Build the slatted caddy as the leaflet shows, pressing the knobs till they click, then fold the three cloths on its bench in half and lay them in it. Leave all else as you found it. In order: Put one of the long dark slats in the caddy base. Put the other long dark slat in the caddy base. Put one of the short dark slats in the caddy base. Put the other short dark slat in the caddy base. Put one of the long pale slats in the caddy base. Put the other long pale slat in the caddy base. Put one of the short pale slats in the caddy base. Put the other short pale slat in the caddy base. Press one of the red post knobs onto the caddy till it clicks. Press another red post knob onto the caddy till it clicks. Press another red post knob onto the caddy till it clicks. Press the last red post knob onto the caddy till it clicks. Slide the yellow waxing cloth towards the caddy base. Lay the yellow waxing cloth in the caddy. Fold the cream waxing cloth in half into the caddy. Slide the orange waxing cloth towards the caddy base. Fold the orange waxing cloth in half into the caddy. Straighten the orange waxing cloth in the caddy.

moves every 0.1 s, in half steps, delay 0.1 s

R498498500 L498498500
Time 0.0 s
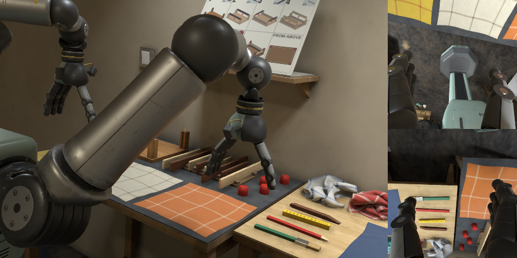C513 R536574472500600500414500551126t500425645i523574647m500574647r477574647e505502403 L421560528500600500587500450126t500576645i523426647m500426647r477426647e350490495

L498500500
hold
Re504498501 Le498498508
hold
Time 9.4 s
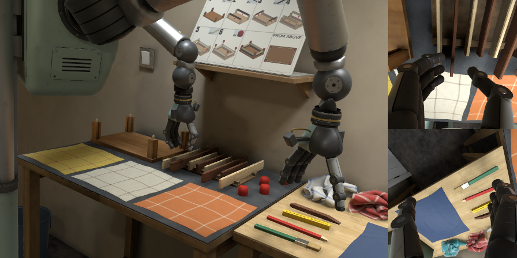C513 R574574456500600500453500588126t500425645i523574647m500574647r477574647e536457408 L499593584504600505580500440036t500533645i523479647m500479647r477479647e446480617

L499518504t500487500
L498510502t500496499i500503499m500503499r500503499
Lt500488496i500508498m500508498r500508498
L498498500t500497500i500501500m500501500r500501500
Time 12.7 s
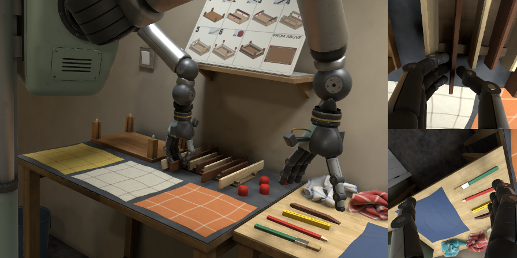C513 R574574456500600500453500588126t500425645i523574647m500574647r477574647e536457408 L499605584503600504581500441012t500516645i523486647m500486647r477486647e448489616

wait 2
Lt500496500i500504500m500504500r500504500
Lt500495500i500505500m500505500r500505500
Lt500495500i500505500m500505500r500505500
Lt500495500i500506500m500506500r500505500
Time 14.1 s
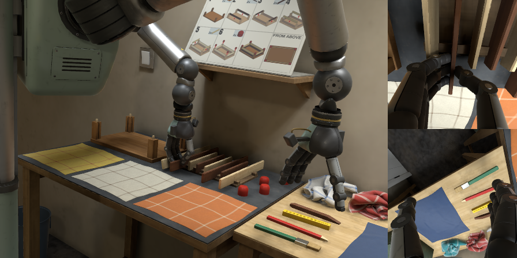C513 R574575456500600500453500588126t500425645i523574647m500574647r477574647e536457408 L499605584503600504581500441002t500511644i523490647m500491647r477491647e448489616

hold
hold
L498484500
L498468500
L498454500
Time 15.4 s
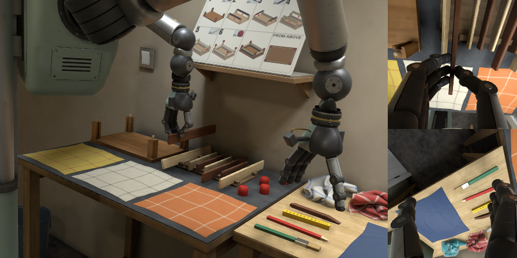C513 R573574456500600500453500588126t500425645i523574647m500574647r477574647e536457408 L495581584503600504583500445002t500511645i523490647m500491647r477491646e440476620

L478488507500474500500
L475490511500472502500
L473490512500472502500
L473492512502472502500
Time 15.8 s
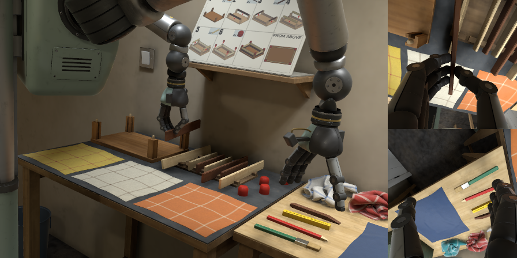C513 R574575456500600500453500588126t500425645i523574647m500574647r477574647e536457408 L489579586501600504594501465002t500511645i523490647m500491647r477491646e435476622

L470492514502472502500e480496508
L472494514500472500500e475498509
L472494514500472500500e476498507
L472496516500474502500
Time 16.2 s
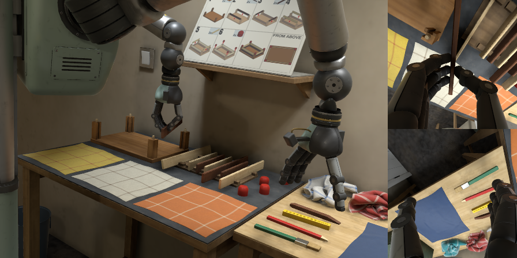C513 R574575456500600500453500588126t500425645i523574647m500574647r477574647e536457408 L484577589499600504599502486002t500511645i523490647m500491647r477491646e429475624

L472496516500474502500
L474496517500472502500
L474498517502472502500
L474498517502472500500
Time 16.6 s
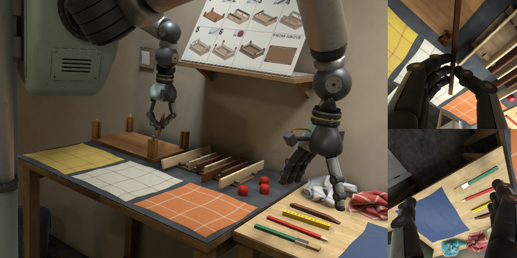C513 R573574456500600500453500588126t500425645i523574647m500574647r477574647e536458408 L478577593496600504600503507002t500511645i523490647m500491647r477491646e423476625

L473498519500472500500
L472498522500472502500
L472500524500472502500
L474500525500472500500
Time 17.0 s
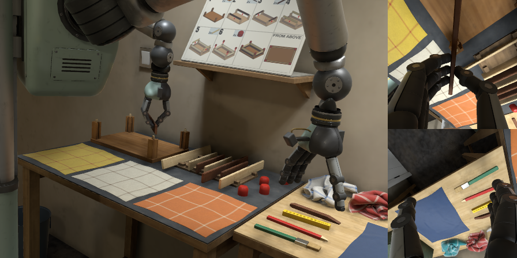C513 R573574456500600500453500588126t500425645i523574647m500574647r477574647e536458408 L472577598495600502596504529002t500511645i523490647m500491647r477491646e415478627

L474500525502472502500
L471500526502474502500
L473500527500474500500
L476500525500472500500e475500501
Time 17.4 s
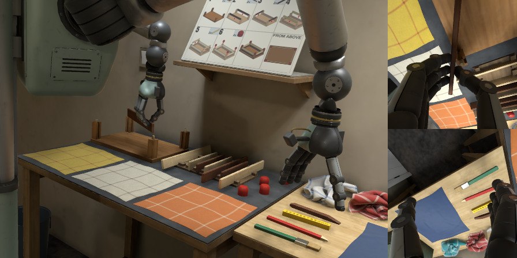C513 R574575456500600500453500588126t500425645i523574647m500574647r477574647e536458408 L467578604494600501588505548002t500511645i523490647m500491647r477491646e407480628

L476500523502472502500
L479502520502472502500
L481502518500472502500
L484502517500472502500
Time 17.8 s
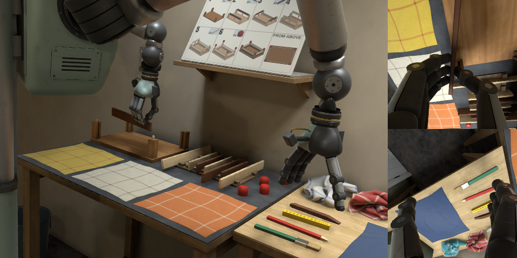C513 R573574457500600500453500588126t500425645i523574647m500574647r477574647e536457408 L463578609492600500577506564002t500511645i523490647m500491647r477491646e404480628

L487502511500474500500
L490502508502474500500
L495504505502478502500
L498512500500488502500
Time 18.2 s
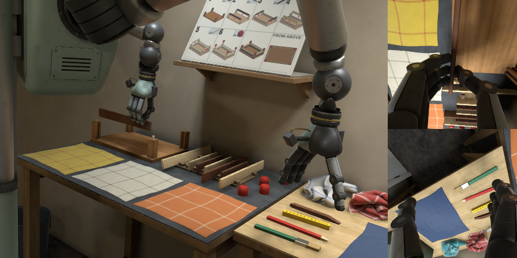C513 R573574457500600500453500588126t500425645i523574647m500574647r477574647e536457408 L460579611492600498561507579002t500511645i523490647m500491647r477491646e400481628

L498516498500496500500
L498510500
L498502500
hold
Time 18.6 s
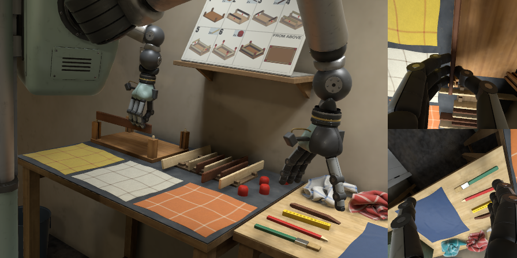C513 R573574457500600500453500588126t500425645i523574647m500574647r477574647e536457408 L460582612492600498559507580002t500511645i523490647m500491647r477491646e400482628

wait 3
L498498498t500481490i500513494r500511495
hold
L498498498
hold
hold
L504500501
L506502501500500502500
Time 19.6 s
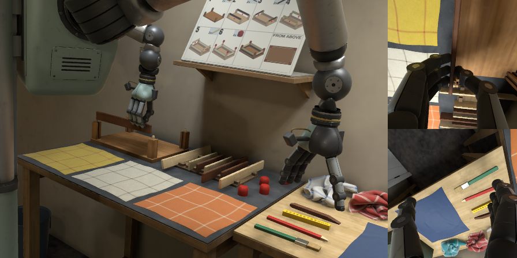C513 R573574457500600500453500588126t500425645i523574647m500574647r477574647e536457408 L460582611492600498560507580002t500511645i523490647m500491647r477491646e400482628

L504504501501500504500
L502506500
L500506500
L498506500
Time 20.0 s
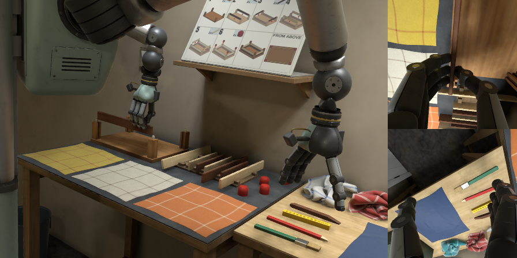C513 R574574457500600500453500588126t500425645i523574647m500574647r477574647e536457408 L462583612490599498559508580002t500511645i523490647m500491647r477491646e404482628

L498506500
L498506500
L498504498
hold
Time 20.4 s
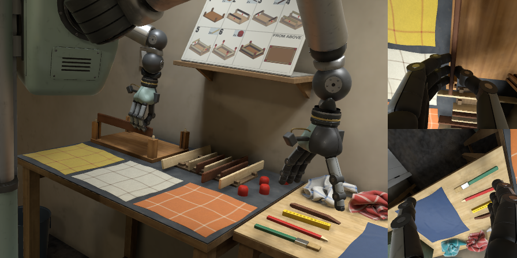C513 R573574457500600500453500588126t500425645i523574647m500574647r477574647e536457408 L462585612490599498559508580002t500511645i523490647m500491647r477491646e404483628

hold
hold
L498500500
L498506502
L498508502
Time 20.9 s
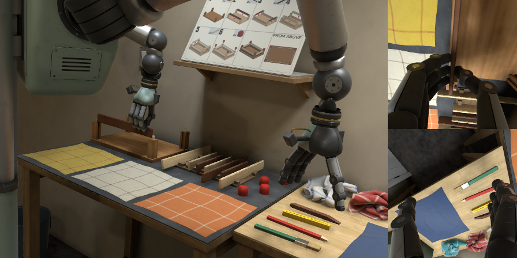C513 R573574457500600500453500588126t500425645i523574647m500574647r477574647e536457408 L462585612490599498559507580002t500511645i523490647m500491647r477491646e404483628

L498508500
L498510500
L498510500
L498508500
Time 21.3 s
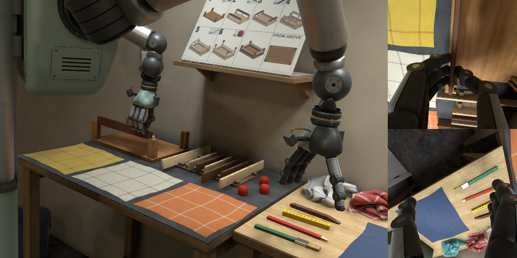C513 R573574456500600500453500588126t500425645i523574647m500574647r477574647e536457408 L462588612490599498559508580002t500511645i523491647m500491647r477491646e405484628

L498510500
L498510500
L498510500
L498510500
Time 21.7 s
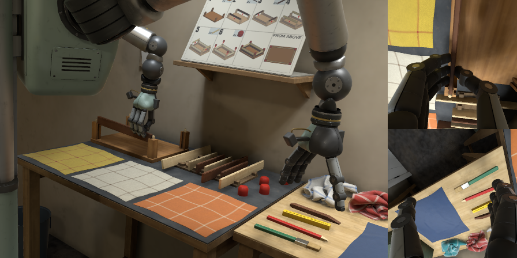C513 R573574456500600500453500588126t500425645i523574647m500574647r477574647e536457408 L462591612490599498559508580002t500511645i523491646m500491647r477491646e406485628

L498510500
L498510500
L498510500e508498500
L496510499
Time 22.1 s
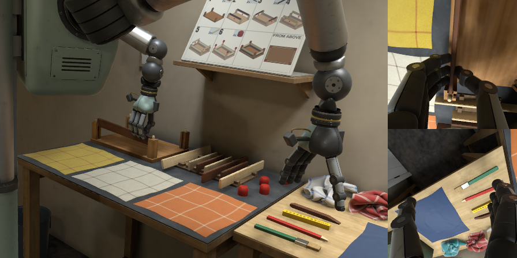C513 R573575456500600500453500588126t500425645i523574647m500574647r477574647e536457408 L462593612490599498559508580002t500511645i523491646m500491647r477491646e407486628

L496510499
L498510500
L498510502
L498510500
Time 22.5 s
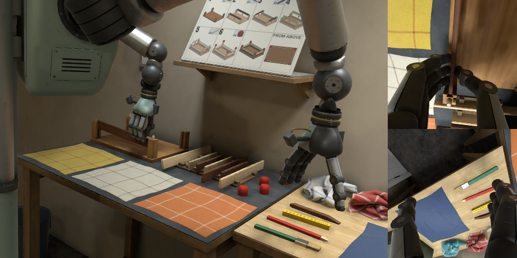C513 R573574456500600500453500588126t500425645i523574647m500574647r477574647e536457408 L462595612490599498559508580002t500511645i523491646m500491647r477491646e407486628

L498498500500500500500
hold
hold
hold
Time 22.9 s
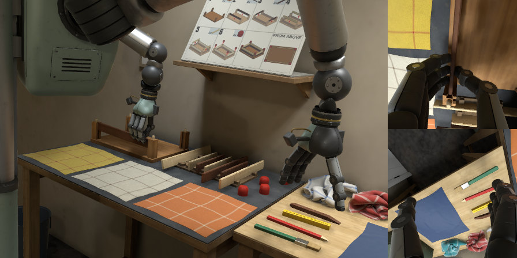C513 R573574456500600500453500588126t500425645i523574647m500574647r477574647e536457408 L462596612490599498559508580002t500511645i523491646m500491647r477491646e408486628

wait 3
L498502500
L498506500t500482491m500513494
L498508500
L498510500
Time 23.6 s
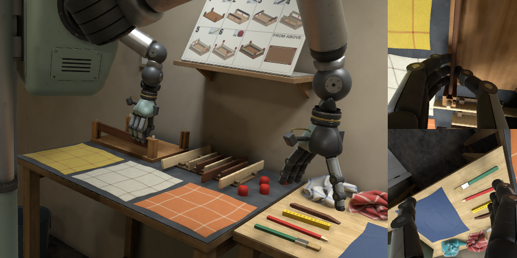C513 R573574456500600500453500588126t500425645i523574647m500574647r477574647e536457408 L462597612490599498559508580002t500511645i523491646m500491647r477491646e408487628

L496510499
L498510500
L498510502
L498508502
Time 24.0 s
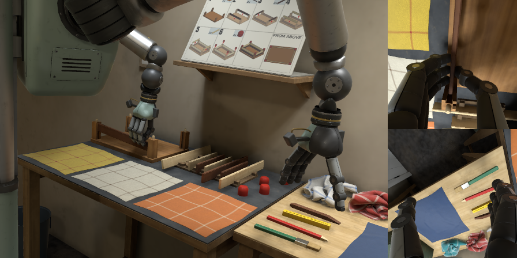C513 R574575456500600500453500588126t500425645i523574647m500574647r477574647e536457408 L462599612489599498559508580002t500511645i523491646m500491646r477491646e409488628

L498508500
L498510500
L498510502
L496510501
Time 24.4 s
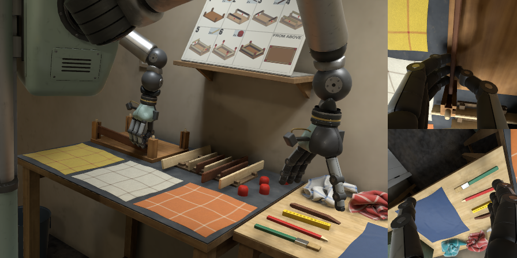C513 R573574456500600500453500588126t500425645i523574647m500574647r477574647e536457408 L462601612489599498559508580002t500511645i523491646m500491646r477491646e410489628

L496510499
L498510502
L498506502498502498500
L498502500
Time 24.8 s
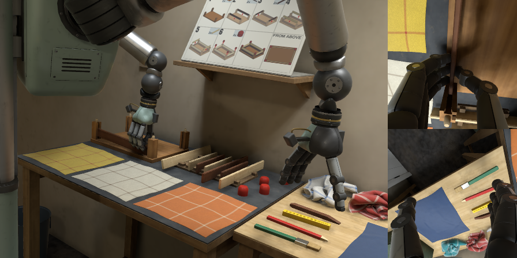C513 R574575456500600500453500588126t500425645i523574647m500574647r477574647e536457408 L462603612489599498559508580002t500511645i523491646m500491646r477491646e410490628

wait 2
Lt500487494i500509496m500509496r500507497
Lt500496498i500503499m500503499r500502499
Lt500501500i500499500m500499500r500499500
hold
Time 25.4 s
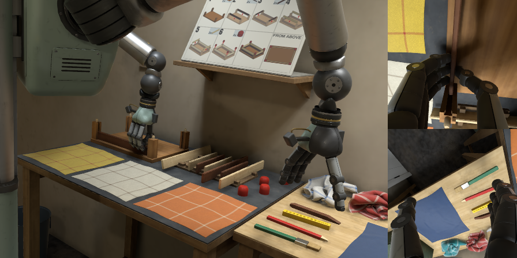C513 R573574456500600500453500588126t500425645i523574647m500574647r477574647e536458408 L461604612490600498560508580004t500512645i523490647m500490647r477491646e409490628

Li500499500m500499500r500499500
Lt500501500i500499500m500499500r500499500
Lt500503500i500497500m500497500r500497500
Lt500506500i500494500m500494500r500494500
Li500495500m500495500r500495500
Lt500503500i500497500
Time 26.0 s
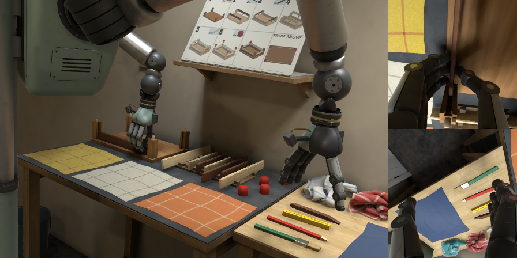C513 R573574457500600500453500588126t500425645i523574647m500574647r477574647e536457408 L461604612490599498560508580012t500516645i523486647m500486647r477486646e410490628

hold
hold
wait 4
L498482500t500498500i500502500m500502500r500502500
L498462500t500497499i500502499m500502499r500501500
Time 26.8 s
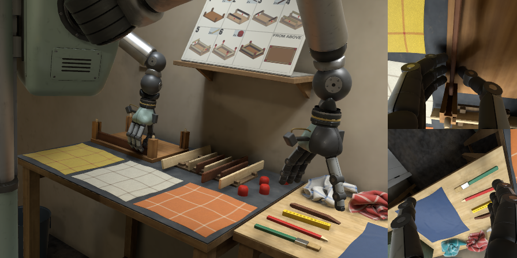C513 R573574457500600500453500588126t500425645i523574647m500574647r477574647e536457408 L461604612490599498560508580017t500518645i523484647m500484647r477484646e410490628

L497442497t500499500i500502500m500502500
L492428490t500499500r500501500
L489428485
L486436482500498500500
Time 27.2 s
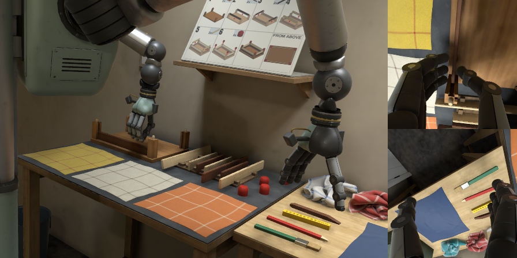C513 R573574457500600500453500588126t500425645i523574647m500574647r477574647e536457408 L461592611491600498560507580013t500517645i523486647m500485647r477485646e405486628

L490464481500488500500
L498488481500476498500
L510498476503470497500
L517498471503470497500
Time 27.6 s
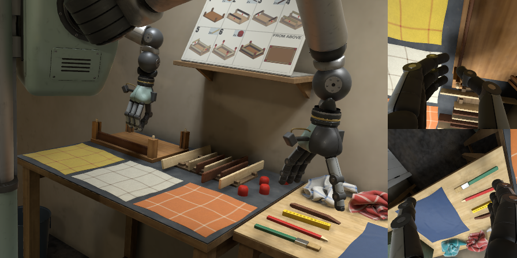C513 R573574456500600500453500588126t500425645i523574647m500574647r477574647e536458408 L459583607492600497552506585013t500516645i523486647m500486647r477486646e401484628

L524498465503470497500
L530498460503468497500
L537498455501468496500
L541500454501468496500
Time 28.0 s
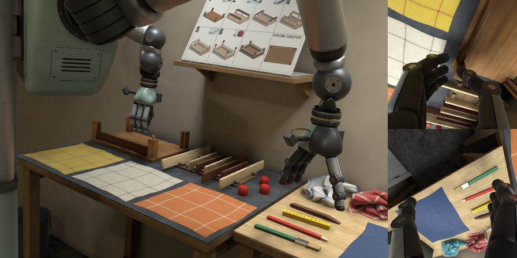C513 R573574457500600500453500588126t500425645i523574647m500574647r477574647e536457408 L466583599495600498528503596013t500516645i523486647m500486647r477486646e409484628

L545498455503470497500e563494494
L548498453503470495500e566492490
L548498453501468494500
L547498455501468496500
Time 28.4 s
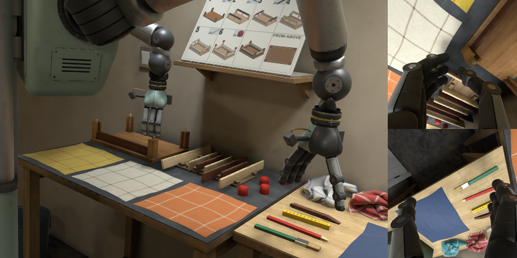C513 R574574457500600500453500588126t500425645i523574647m500574647r477574647e536458408 L475583590498600499508501600013t500516645i523486647m500486647r477486646e419483627

L546500461503470497500
L547498464503468495500
L547500464501468494500
L552502463501470496500
